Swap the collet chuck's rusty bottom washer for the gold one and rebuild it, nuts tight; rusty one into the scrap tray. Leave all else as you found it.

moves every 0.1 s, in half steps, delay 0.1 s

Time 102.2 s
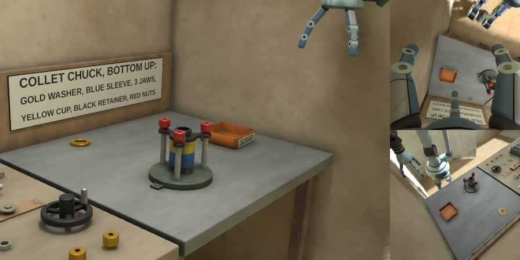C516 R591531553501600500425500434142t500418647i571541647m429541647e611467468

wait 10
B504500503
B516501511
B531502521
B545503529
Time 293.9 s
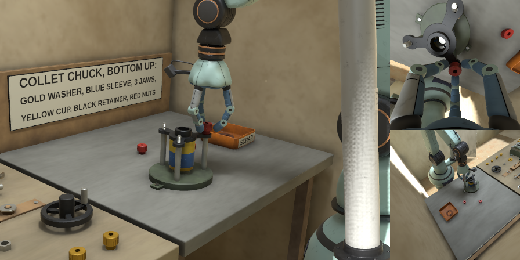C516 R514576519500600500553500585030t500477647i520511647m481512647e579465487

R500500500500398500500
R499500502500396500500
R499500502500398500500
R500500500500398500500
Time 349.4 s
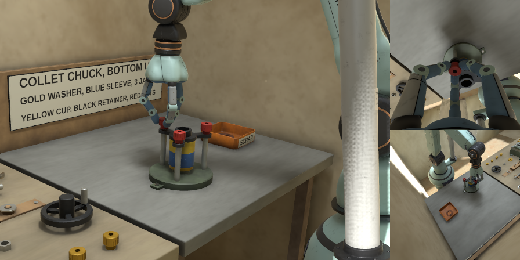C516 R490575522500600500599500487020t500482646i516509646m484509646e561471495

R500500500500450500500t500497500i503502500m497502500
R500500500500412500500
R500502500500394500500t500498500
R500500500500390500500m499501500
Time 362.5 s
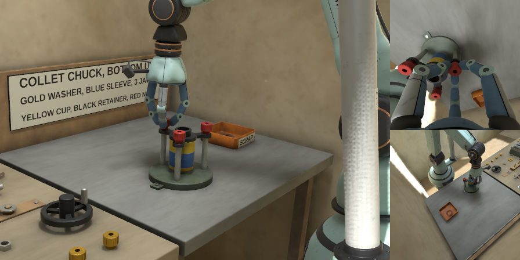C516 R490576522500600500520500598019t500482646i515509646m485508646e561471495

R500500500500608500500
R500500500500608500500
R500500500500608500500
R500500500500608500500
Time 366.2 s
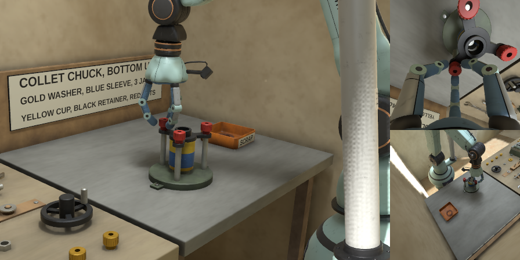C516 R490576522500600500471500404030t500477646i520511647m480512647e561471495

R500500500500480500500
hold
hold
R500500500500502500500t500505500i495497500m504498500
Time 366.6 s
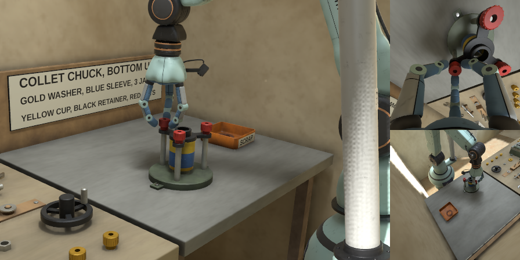C516 R490576522500600500488500401030t500477646i520511647m480512647e561471495

R500500500500506500500
R500500500500516500500t500505500i495497500m504498500
R500500500500530500500t500501500i499500499m504497500
R500500500500556500500i499500499m504497500
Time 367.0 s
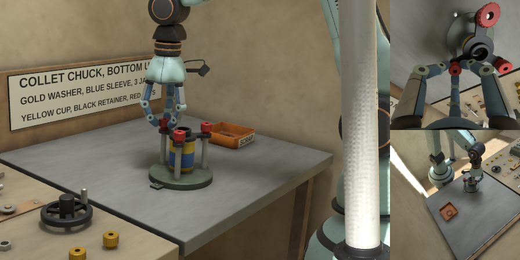C516 R490576522500600500479500402023t500481647i517509648m483510647e561471495

R500502500500578500500t500505498i492496497m505497498
R500502500500586500500t500514493i481490490m515491491
R500500500500588500500t500522488i472484481m525485482
R500500500500588500500t500526485i468482476m529483477
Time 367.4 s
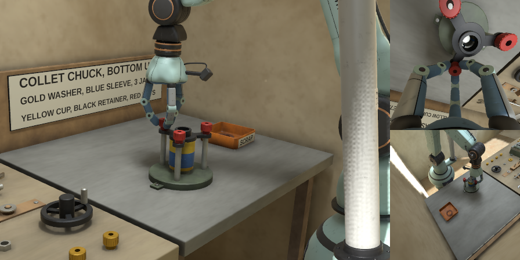C516 R490576522500600500429500429019t500482646i516508647m485509646e561471495

R500500500500590500500t500525486m529483478
R500498500500590500500i469483477
R500498500500590500500m528483479
R500500500500588500500
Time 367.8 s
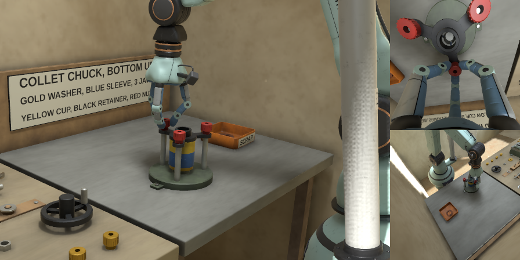C516 R490576522500600500401500490018t500483646i515508646m486509646e561471495

R500498500500586500500
R500498500498574499500
R500500500500562500500
R500498500500556500500t500519490i475485484m522487485
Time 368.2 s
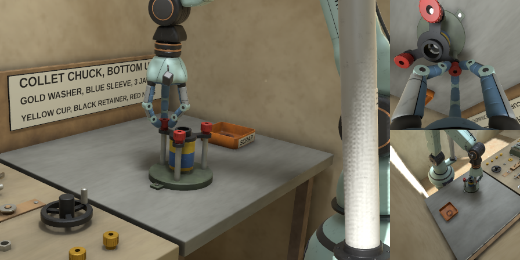C516 R490576522500600500412500547018t500483646i515508646m486509646e561471495

R500498500500556500500t500517491i477487486m520488487
R500500500500554500500
R500498500500554500500
R500498500500556500500
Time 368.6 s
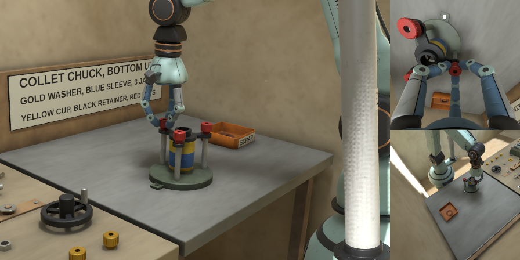C516 R490576522500600500439500579018t500483646i515508647m486509646e561471495

R500500500500554500500
R500498500500554500500
R500498500500554500500t500520489i473486482m522485484
R499500502500554500500t500522488i470485480m524482482
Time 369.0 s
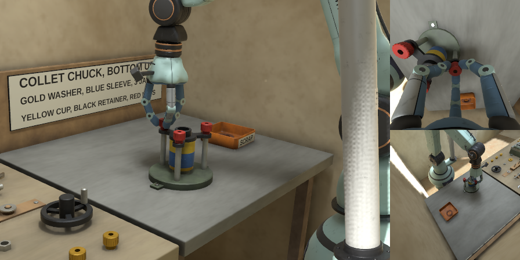C516 R490576522500600500476500597019t500483646i516507647m487511646e561471495

R499500502500556500500t500524486i467485477m526479479
R500498500500554500500i467488478
R500498500500552500500i466491478m524476479
R500498500500540500500i465493478m523475479
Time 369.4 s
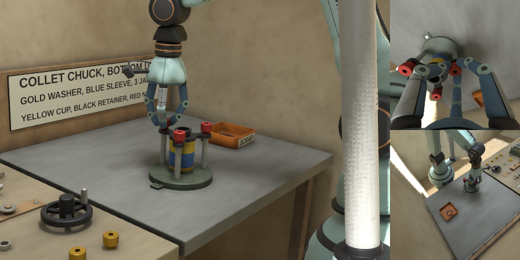C516 R490576522500600500516500599018t500484646i517501646m489513645e561471495

R499498502500528500500
R499498502500520500500i464495478m522474479
R500498500500518500500t501524486i464496478m522473478
R500498500500518500500
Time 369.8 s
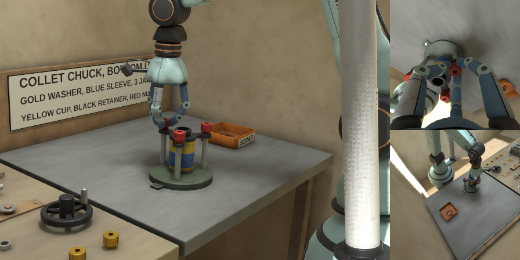C516 R490576522500600500536500593018t500483646i517502646m489513645e561471495

R500498500500520500500t501524486i463496477m521471478
R500498500500520500500
R500500500500492500500t501524486i463497477m520470478
hold
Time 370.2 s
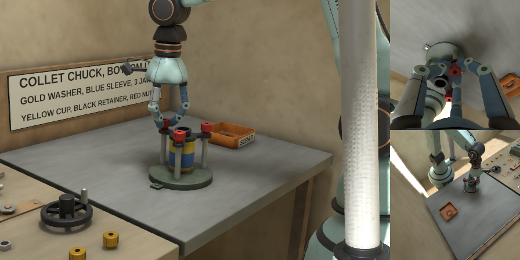C516 R490576522500600500546500589018t500483646i516503646m488513646e561471495

Rt501524486i464497478m521469477
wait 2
Rt501513494i480496490m512483490
Rt500501500i500499500m501500500
Rt500498500i502501500m499501500
Rt500496500i503502500m497502500
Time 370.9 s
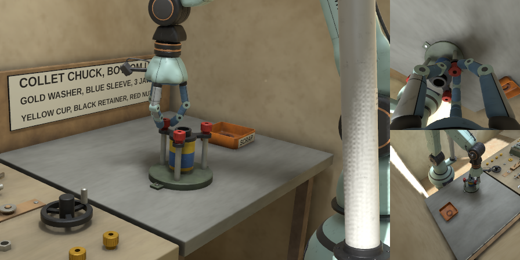C516 R490576522500600500540500592020t500482646i517504647m486513646e561471495

Rt500490499i509508499m490503500
Rt500476500i520516499m477509500
Rt500469500i528520499m471513500
Ri521515500m477510500
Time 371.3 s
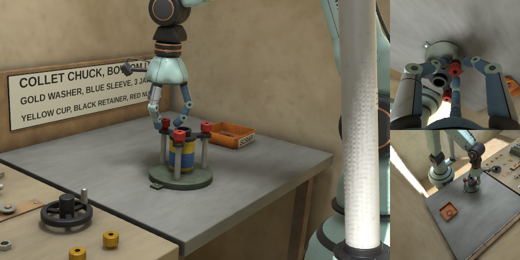C516 R490576522500600500540500592051t500466646i529515646m473518647e561471495

Ri512508500m487506500
Rt500496500
hold
hold
R500488500
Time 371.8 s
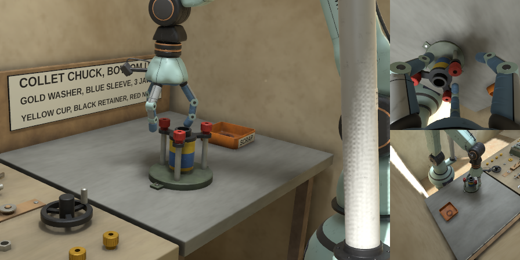C516 R490576522500600500540500592089t500447646i545526646m455526647e561471495

R500468500
R501444498
R503424499
R509414504
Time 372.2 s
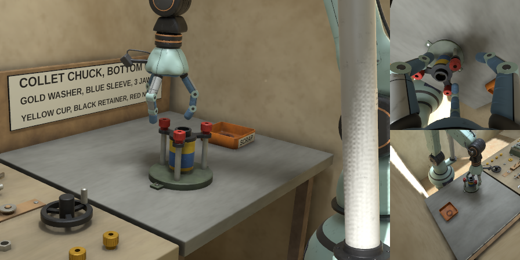C516 R490569522500600500540500592089t500447646i545526646m455526647e564470494

R520414506
R537422513
R554432520
R568444525
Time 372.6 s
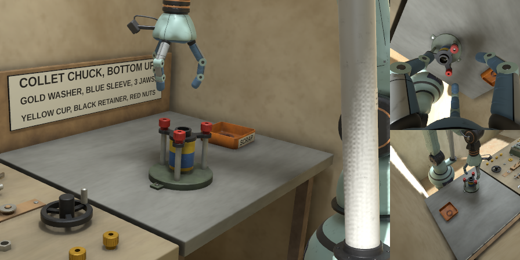C516 R496549524499600500540500591089t500447646i545526646m455526647e575466489

R575458528
R571470525
R557478520
R535486512
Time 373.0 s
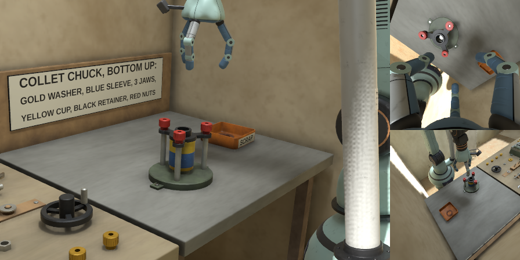C516 R510541529499600500540501591089t500447646i545526646m455526647e584465485

R514494507
hold
hold
hold
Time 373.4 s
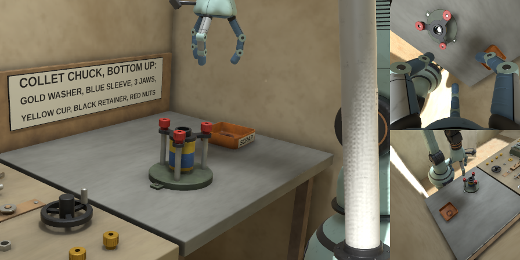C516 R514539531500600500540500591089t500447646i546526646m455526647e586464483

hold
hold
hold
hold
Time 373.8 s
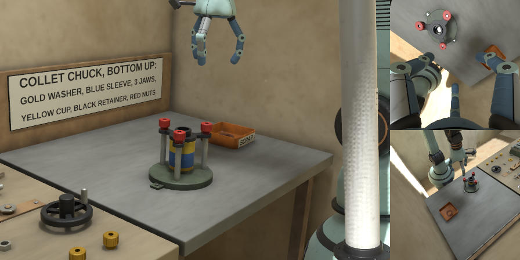C516 R514539531500600500540500591089t500447646i545526646m455526647e586464483

hold
hold
hold
hold
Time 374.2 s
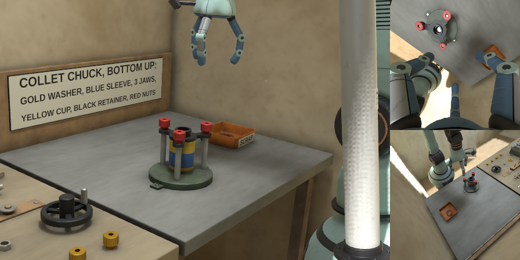C516 R514539531500600500540500591089t500447646i545526646m455526647e586464483

done
